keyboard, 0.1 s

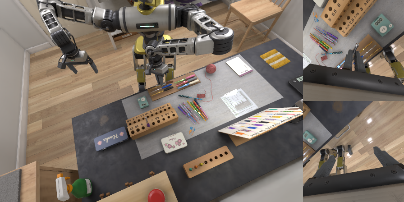R -419 581 525, 0 100 0, -100 0 6, 110. L -17 682 490, 12 96 -27, -76 26 60, 8. Base. Camera 835, -9 87 48, 99 10 0

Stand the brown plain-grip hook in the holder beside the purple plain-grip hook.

L> a17 r10 s23 k5 q4 j3 x8
